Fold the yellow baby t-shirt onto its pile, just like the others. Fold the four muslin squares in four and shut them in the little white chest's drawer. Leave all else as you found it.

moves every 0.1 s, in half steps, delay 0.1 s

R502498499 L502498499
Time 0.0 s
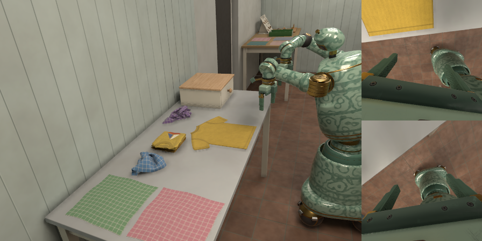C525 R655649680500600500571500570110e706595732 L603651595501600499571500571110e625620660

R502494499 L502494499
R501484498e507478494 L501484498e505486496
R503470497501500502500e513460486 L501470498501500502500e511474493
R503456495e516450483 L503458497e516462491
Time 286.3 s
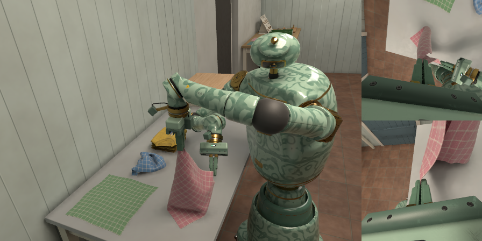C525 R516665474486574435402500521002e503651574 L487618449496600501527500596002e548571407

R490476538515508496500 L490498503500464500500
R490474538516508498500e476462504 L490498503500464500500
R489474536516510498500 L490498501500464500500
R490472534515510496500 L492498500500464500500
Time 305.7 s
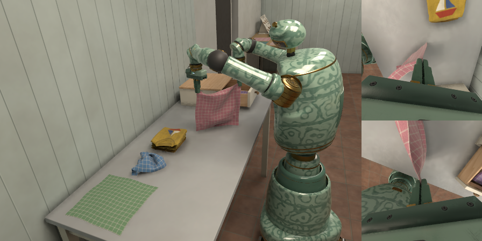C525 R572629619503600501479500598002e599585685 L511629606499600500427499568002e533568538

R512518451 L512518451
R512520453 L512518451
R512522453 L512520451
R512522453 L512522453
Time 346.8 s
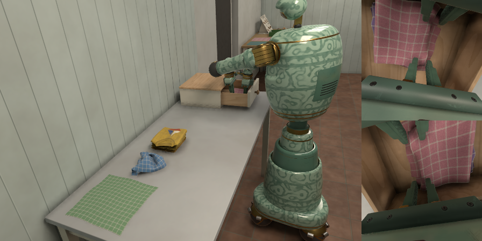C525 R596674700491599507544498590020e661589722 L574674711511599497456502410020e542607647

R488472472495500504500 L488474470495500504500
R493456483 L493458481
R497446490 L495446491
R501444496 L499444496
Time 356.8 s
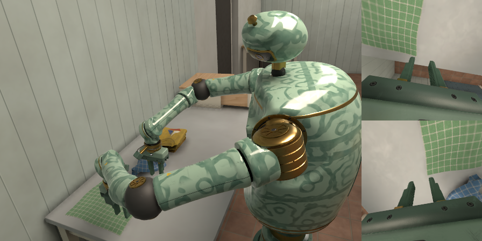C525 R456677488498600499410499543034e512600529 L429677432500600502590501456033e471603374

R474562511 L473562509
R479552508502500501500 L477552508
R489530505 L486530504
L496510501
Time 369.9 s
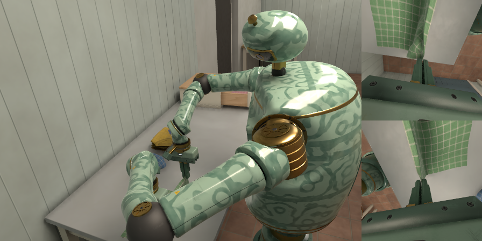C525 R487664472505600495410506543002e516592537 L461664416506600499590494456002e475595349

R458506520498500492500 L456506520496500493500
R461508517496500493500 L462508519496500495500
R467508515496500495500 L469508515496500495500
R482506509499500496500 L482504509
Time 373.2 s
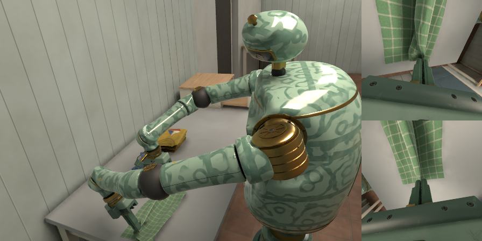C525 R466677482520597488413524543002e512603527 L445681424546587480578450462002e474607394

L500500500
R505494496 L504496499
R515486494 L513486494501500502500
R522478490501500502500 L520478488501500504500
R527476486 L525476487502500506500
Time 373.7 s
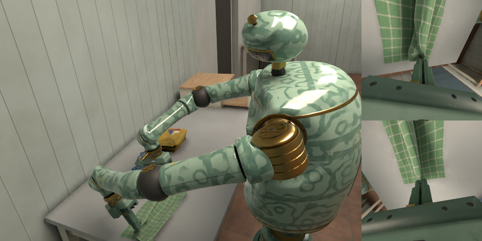C525 R468675480519597488412523543002e513601529 L447679423544588480579452462002e472605387

R529474486502500501500 L529474486504498505500
R531474485502500501500 L533472485504498505500
R533476485502500501500 L537474482503500503500
R535476484501500504500 L540474481503500503500
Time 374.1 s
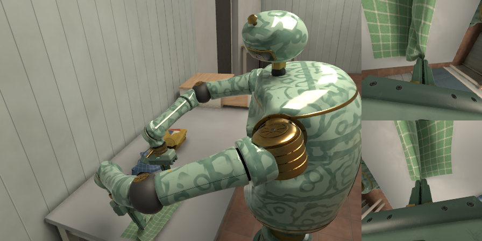C525 R474670477518598490412520543002e514598533 L453674420540590482581456461002e471601373

R535480484 L544478480e502478446
R535486484501500502500 L548484479501500502500
R533494485502500501500 L546500479501500502500
R527502486 L541518483500500500500
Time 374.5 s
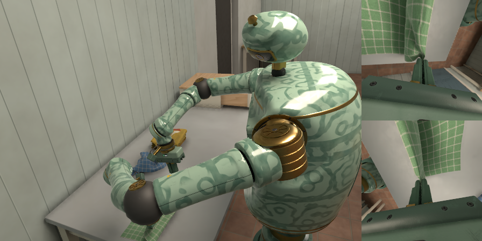C525 R480667474515598490412518543002e515595535 L461671416538591483582459460002e471598363

R509508494499500498500 L519524493499500496500
R483510507497500497500 L484516509496500493500
R465510518496500495500 L460508519495500491500
R460510521 L452506523496500493500
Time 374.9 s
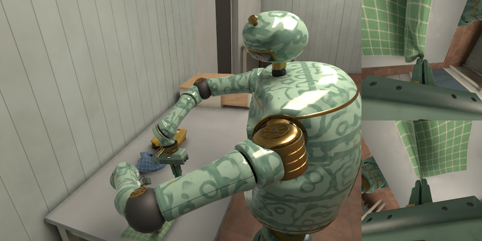C525 R480669474517598490412520543002e515597534 L462675415541589482581455461002e471601367

R462512519499500498500 L456508520496500495500
R463518518499500498500 L459512517496500495500
R467522515499500496500 L463518516496500495500
R471522514 L467520515496502495500
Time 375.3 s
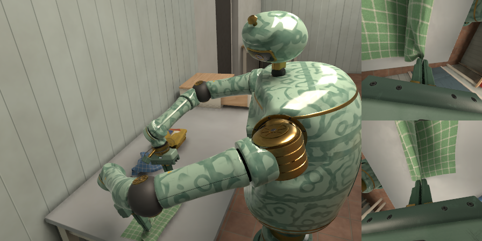C525 R472672478520597489413523543002e513600531 L453677420546587480578450463002e471604381

R475522513499500498500 L473520514497502497500
R478522510 L476520513499500498500
R483516507 L484514509499500498500
L493508504
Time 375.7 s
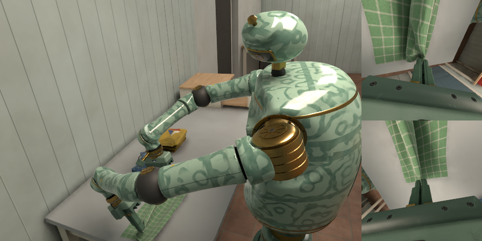C525 R467677481521597488413524543002e512603527 L447681422549585479576447463002e474607394

R499500502498500501500
hold
hold
hold
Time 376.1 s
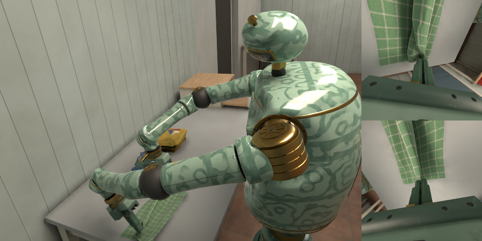C525 R466677481521597487413524543002e512603527 L447682423549585478576447463002e474608395

hold
R502498499
L500498500e505512496
Le510522497
L500498500e512524499
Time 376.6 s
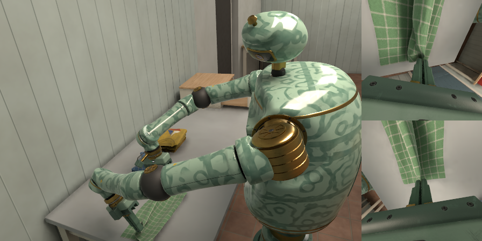C525 R466677481521597488413524543002e512603527 L447682423549584478576446463002e475610395

Le511520501
L500498500501500502500e511522501
Le513524503
L499498498e513522509
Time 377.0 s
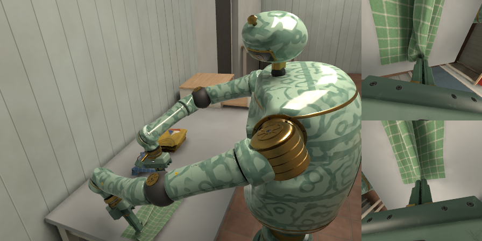C525 R466677481521597487413524543002e512603527 L447682423549585479576447463002e477615395

Le513522511
L498498501e512520513
L498498501498500501500e513516517
Le513514519
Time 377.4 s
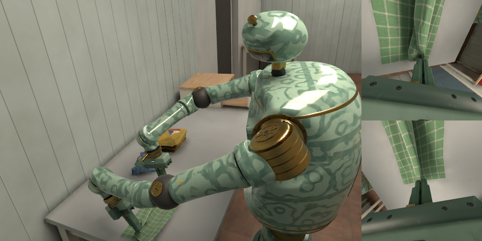C525 R466677481521597488413524543002e512603527 L447682423549584478576446463002e480619398

L500498500e517512516
L501500498501500502500e515514517
R500500500 L499498498e513510517
R492508502 L497500503500498500500e505496519
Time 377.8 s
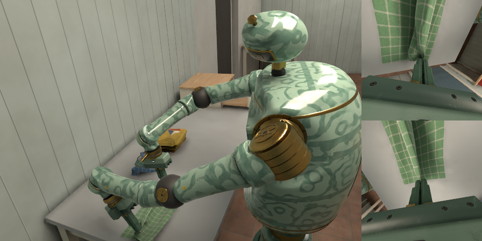C525 R466677481521597487413524543002e512603527 L447682423549585478576447463002e483621401

R485518506 L489506507501500502500e493480519
R482524509 L484508509501500504500
R482526509502500501500 L483508507
R486530510 L487510506503500503500
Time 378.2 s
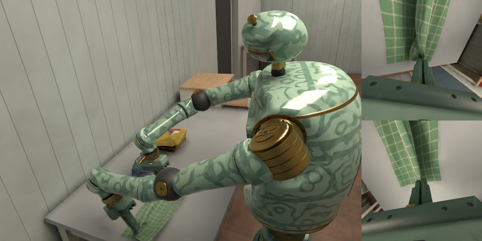C525 R462683483521597488413524543002e512606523 L444684424548585479577448463002e481615406

R490528509501498502518 L488510503502500506518e491464521
R494520508 L492508500e497478513
R497508503500500500500 L496502499501500502500e500488506
R500500500
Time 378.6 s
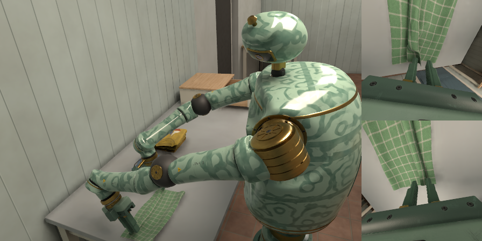C525 R461686485521597488413524542020e511609520 L443685424546587480578450463020e479609409

hold
hold
hold
hold
R500500500502500506500 L500502508504500505500e512546474
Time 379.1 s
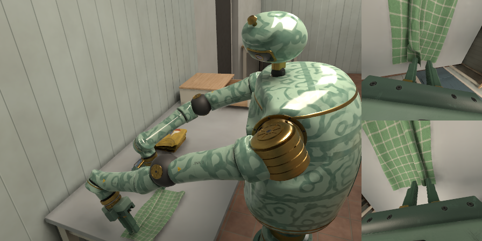C525 R461686484521597488413524542020e511609520 L443685424545587480578450463020e479609409

R500502500505500509500 L497502505508500512500e527590447
R502504499506500513500 L495502495509500518500
R500504500506500513500 L494504493510500520500
R499502502506500515500 L496504499510500522500
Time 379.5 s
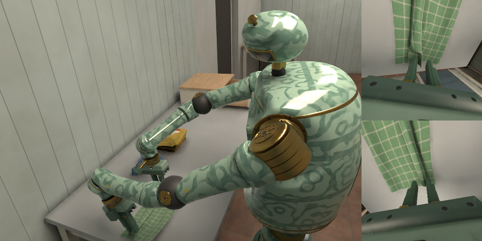C525 R461687485513599492411515543020e513608523 L441686425535592485583462459020e485626399

R499502502507500517500 L496504501511500524500
R499504502507500517500 L496504501511500526500
R499504502507500517500 L494506502513500525500
R495504504509500516500 L490508503513500525500
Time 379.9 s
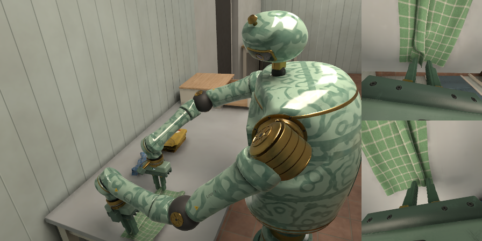C525 R460688485501600497410502544020e514607527 L440687425518598493588481457020e492636391

R493502504507502517500 L488508503514500527500
R493502504507500517500 L487508506514500529500
R491502506506500515500 L485506506514500529500
R488500509506500513500e499492504 L477504508513500525500
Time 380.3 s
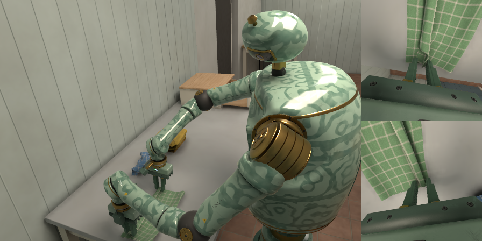C525 R459689486489599503411489544020e515607529 L437689426497600503590504456020e497642383

R486500510506500513500 L472502510510500520500
R484500511505500511500 L470502512506500515500
R486500510504500507500 L470500512505500511500
R486498508504500505500 L468498513505500509500
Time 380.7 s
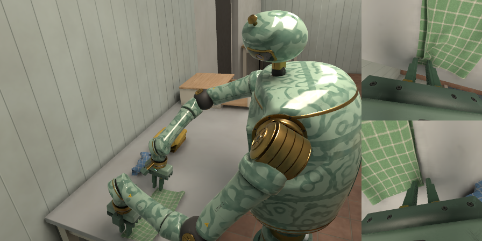C525 R455689489482598506412481543020e515606529 L431690429486599509589517457020e497641381

R485498506 L470498512504500507500
R486498508501500502500 L474498511
R486500508 L476498511
R486500508 L478498510
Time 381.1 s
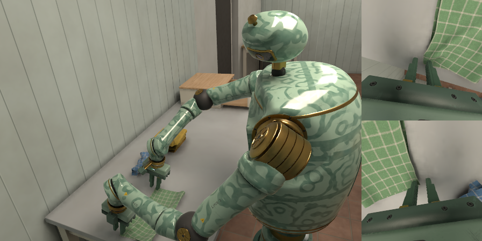C525 R452689491481598507412479543020e515607528 L424690431483598511588520457020e493639384

R488498508 L480498510
R489498505 L481498507
R489496505 L483496507
R489484505499500498500 L486484508499500498500
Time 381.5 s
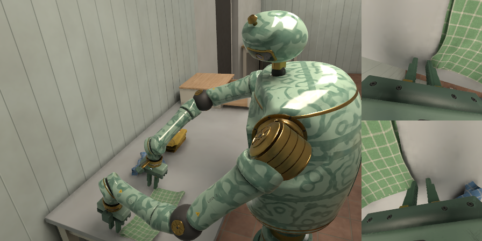C525 R450689492481598507412480543020e514607527 L421690433483598511588520457020e490635387

R489468505498500494500 L489468507496500495500
R498452501495500491500 L499454502495500491500
R510446497495500489503 L511446501495500489503
R521448492495500489500 L527446499495500489500
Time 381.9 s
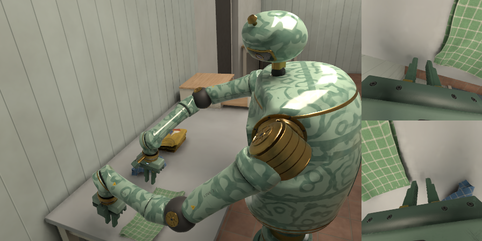C525 R449680492486599505411486543023e513602529 L420681434489599508589514457023e487631390

R530454488495500491500 L535450499495500491500
R531462485496500493500 L538460496496500493500
R529474486498500492500 L534470497496500493500
R519486493 L522484498
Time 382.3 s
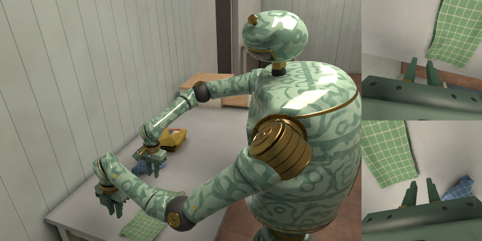C525 R455672489492600502410492544023e514598532 L427672434494600505590508456023e489633391

R508494498499500498500
L502500499
hold
hold
hold
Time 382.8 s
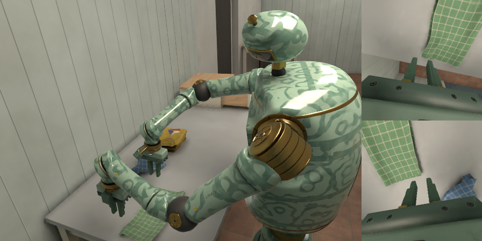C525 R456672489493600501410493544023e514597532 L428672433495600505590507456023e489633391

B500500496
B502498483
B504496466
B505495450
B506494439
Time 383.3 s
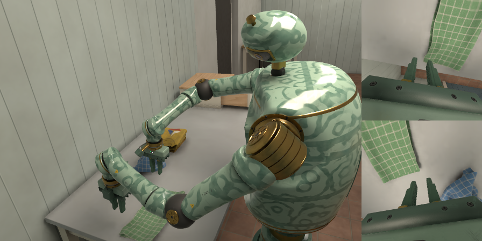C525 R459672498493600502413493550023e522597539 L428672444495600505587507450023e485633401

B507493434
B507493436
B506493445
B504495458
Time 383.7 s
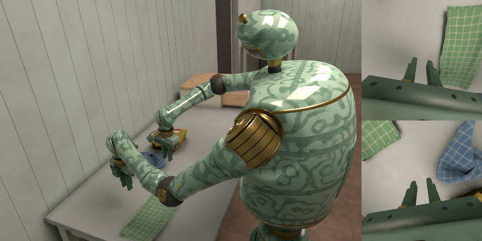C525 R471672523493600503424493565023e540597551 L431672476496600506576507435023e479633422

B502497475
hold
hold
hold
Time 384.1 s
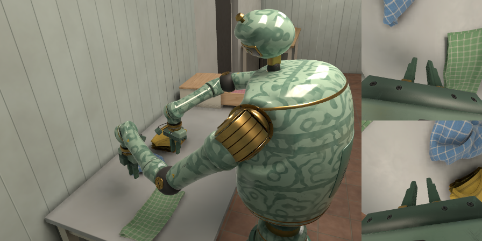C525 R477672530494600504428493569023e545597554 L433672486497600506572507431023e478633427

hold
hold
R507496486498508501500 L507496496499508498500
R511494472498518499503 L513492494499518498503
